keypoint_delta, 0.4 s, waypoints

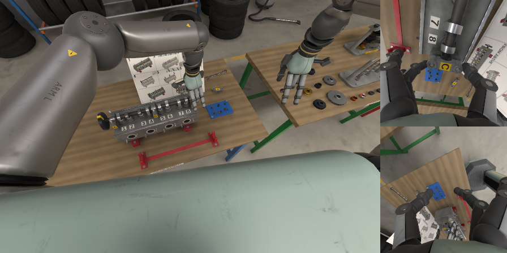R 379 468 427, 0 100 -1, -4 -1 -100, 42, tips 0 -31 145, 23 103 129, 0 29 147, -23 102 129. L 7 587 463, -1 100 0, -45 0 90, 68, tips 0 47 145, 23 -83 142, 0 -38 146, -23 -86 142. Base. Camera 782, 0 90 44, 100 0 0

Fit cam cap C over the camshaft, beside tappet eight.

R500500500500500505500500496t500499500i500500500m500500500r500500500 L499510499507501488494501514t500494500i500501501m500506500r500496497 B500500500
